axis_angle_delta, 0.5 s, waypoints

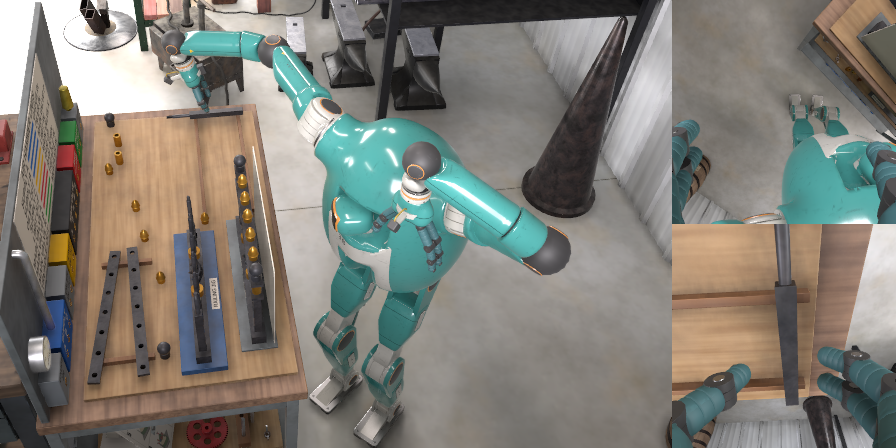R -57 -749 943, -25 20 -95, -65 -76 1, 52, tips 0 -35 145, 12 34 147, -12 34 146. L 276 208 1275, 0 0 -100, 0 -100 0, 126, tips 0 75 145, 12 -74 147, -12 -74 147. Base. Camera 1212 689 2446, -55 -39 -73, -63 78 6

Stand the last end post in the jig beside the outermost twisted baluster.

right position: 0.2 -0.9 -4.5; rotation: 0.00 -0.02 1.00 0.9; gripper: 2.1; thumb: 0.0 1.7 0.0; index: 0.0 -1.8 0.0; middle: 0.0 -1.7 0.0
left position: 0.0 0.0 0.0
base: 0.0 0.0 0.0
